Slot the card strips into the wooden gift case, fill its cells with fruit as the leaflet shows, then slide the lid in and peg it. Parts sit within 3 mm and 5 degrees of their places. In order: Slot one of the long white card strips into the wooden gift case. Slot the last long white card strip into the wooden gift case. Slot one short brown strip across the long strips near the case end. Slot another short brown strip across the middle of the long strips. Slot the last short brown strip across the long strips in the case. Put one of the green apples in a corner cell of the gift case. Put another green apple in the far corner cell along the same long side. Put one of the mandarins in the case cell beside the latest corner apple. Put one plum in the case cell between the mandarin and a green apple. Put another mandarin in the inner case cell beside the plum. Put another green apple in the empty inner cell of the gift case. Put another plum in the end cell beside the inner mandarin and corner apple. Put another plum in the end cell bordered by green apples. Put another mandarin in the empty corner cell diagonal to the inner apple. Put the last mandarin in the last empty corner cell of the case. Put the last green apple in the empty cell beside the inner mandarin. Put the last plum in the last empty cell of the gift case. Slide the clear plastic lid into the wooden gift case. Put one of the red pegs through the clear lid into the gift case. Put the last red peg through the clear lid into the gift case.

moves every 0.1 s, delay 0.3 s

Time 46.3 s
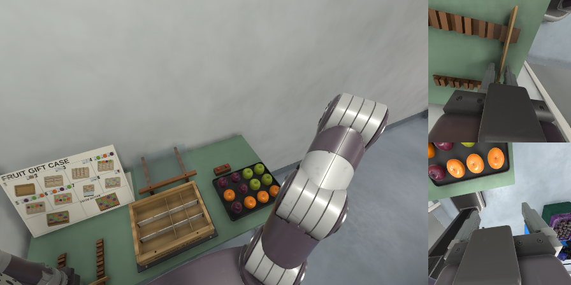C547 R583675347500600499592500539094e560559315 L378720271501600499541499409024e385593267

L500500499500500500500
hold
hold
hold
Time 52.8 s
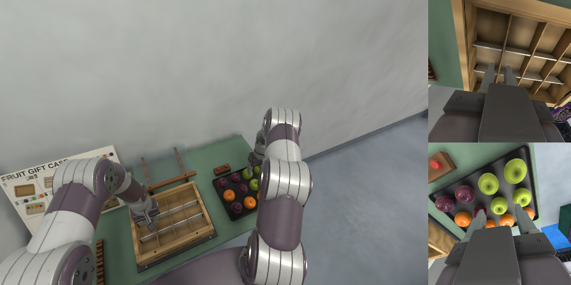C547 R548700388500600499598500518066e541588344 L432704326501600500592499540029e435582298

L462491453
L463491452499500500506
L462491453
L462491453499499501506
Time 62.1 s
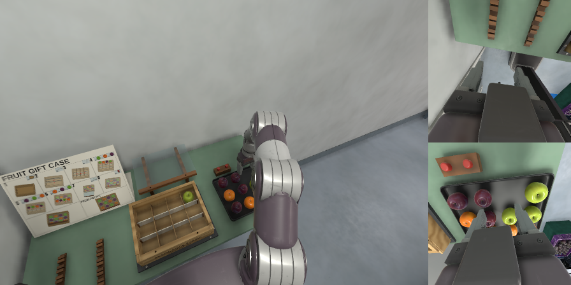C547 R540702393500600500587500549065e535591346 L375686256501600500592499540070e399562249

R532502514501490499500
R518501507501494499500
hold
hold
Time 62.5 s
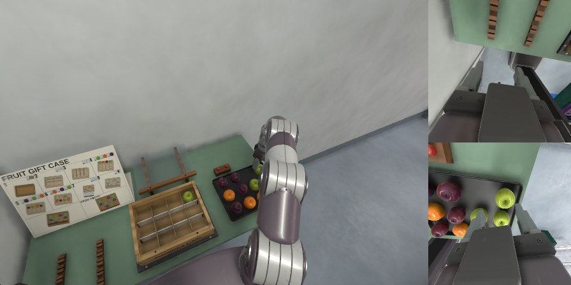C547 R558703401500600500575500567068e546600348 L375685256501600500592499540070e398562249

hold
hold
hold
R500507499
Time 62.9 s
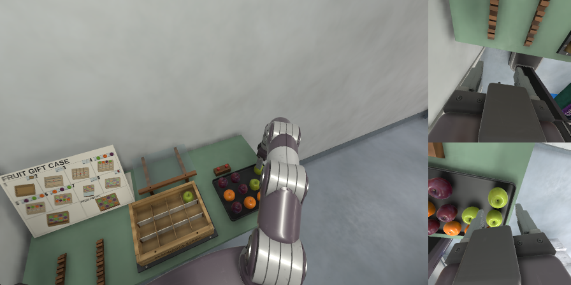C547 R561704403500600501572499569068e548603349 L375685256501600500592499540070e399562249

R499515499
R499521499
R499521499
R500520498
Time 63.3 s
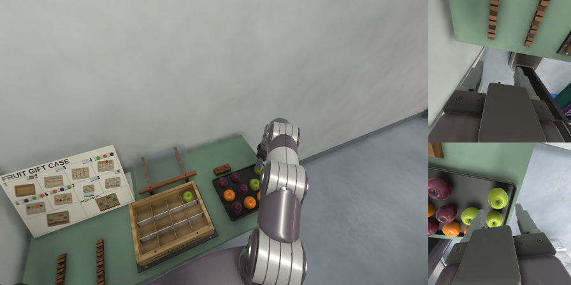C547 R561706403500600501572499569068e548603349 L375685256501600500592499540070e399562250

R500516498
R500510499
hold
hold
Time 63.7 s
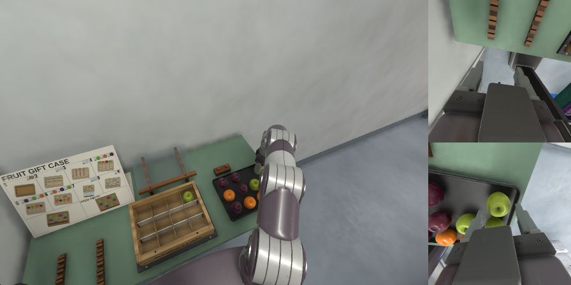C547 R561715402500600500572499569068e548611350 L375685256501600500592499540070e399562249

R500498499500500500480
hold
hold
hold
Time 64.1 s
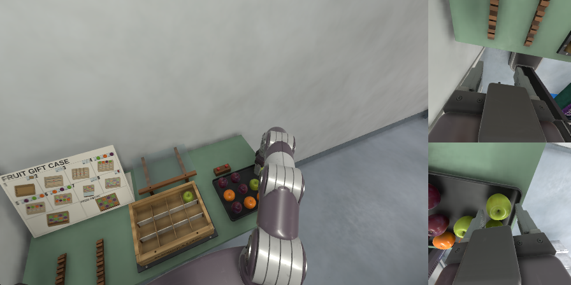C547 R561717402500600501572499569068e548614350 L375685256501600500592499540070e399562249

R500497499
R500485499
R499470499
R496455496
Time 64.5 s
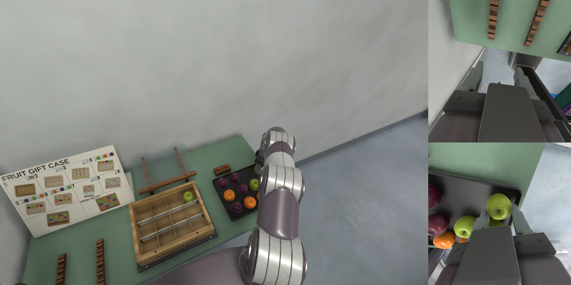C547 R561716402500600500572499569052e548614350 L375685256501600500592499540070e399562249

R489448493
R474459487499498501500
R459475480499496501500
R450490476499495500500
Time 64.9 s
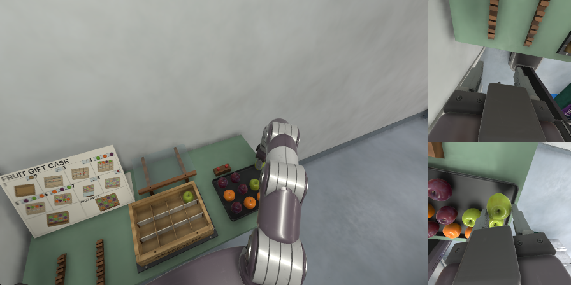C547 R560703402501600501572499569052e548603349 L375685256501600499592500540070e398562249

R447496475499495500500
R445498474499495501500
R446499475500495501500
R446499475500495501500
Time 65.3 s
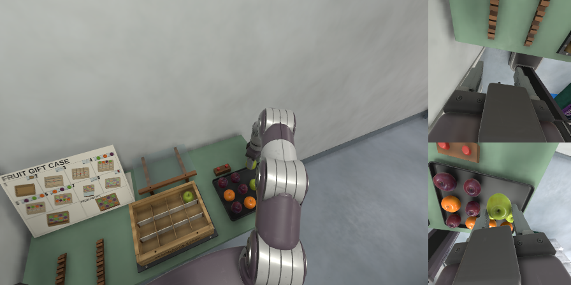C547 R543694394501600501568499573052e539588345 L375685256501600499592500540070e399562250

R446500474499495501500
R446500474499495501500
R446499475500495501500
R446499475500495501500
